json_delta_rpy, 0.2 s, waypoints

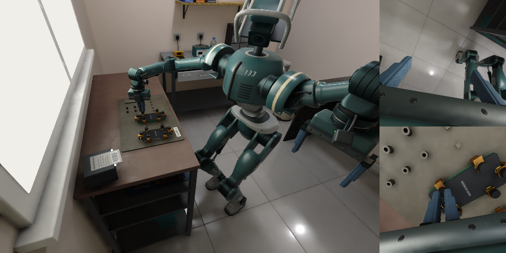R 472 -352 62, -2 2 -100, -81 59 3, 9. L 305 464 319, 0 0 -100, 0 -100 0, 110. Base. Camera 736 530 649, -44 -64 -62, -84 54 4

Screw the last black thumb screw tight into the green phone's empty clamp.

{"right": {"position": {"x": -6.7, "y": 5.3, "z": 28.0}, "rotation": {"roll": 0.0, "pitch": -0.2, "yaw": -0.3}}, "left": {"position": {"x": -0.6, "y": 0.5, "z": -0.2}, "rotation": {"roll": 0.0, "pitch": -0.1, "yaw": 0.0}}, "base": {"forward": -0.2, "left": -0.1, "turn_left": 0.0}}
